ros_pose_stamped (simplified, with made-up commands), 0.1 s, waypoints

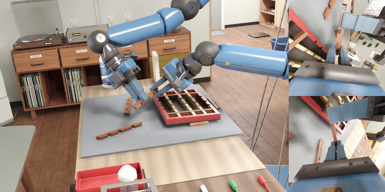R 588 -82 103, -41 45 -79, -52 59 61, 8. L 521 -126 102, 53 -60 -60, 40 -45 80, 15. Base. Camera 884 856 499, -29 -88 -37, -94 34 -8
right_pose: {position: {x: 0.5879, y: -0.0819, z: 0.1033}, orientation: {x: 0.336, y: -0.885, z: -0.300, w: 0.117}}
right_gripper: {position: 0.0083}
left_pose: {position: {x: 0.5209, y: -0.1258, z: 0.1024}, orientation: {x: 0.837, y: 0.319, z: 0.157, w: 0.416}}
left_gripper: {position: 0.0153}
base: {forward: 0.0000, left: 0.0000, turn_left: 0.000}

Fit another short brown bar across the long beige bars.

right_pose: {position: {x: 0.5880, y: -0.0821, z: 0.1031}, orientation: {x: 0.337, y: -0.885, z: -0.301, w: 0.112}}
right_gripper: {position: 0.0000}
left_pose: {position: {x: 0.5207, y: -0.1256, z: 0.1025}, orientation: {x: 0.836, y: 0.322, z: 0.158, w: 0.415}}
left_gripper: {position: 0.0303}
base: {forward: 0.0001, left: 0.0001, turn_left: 0.000}
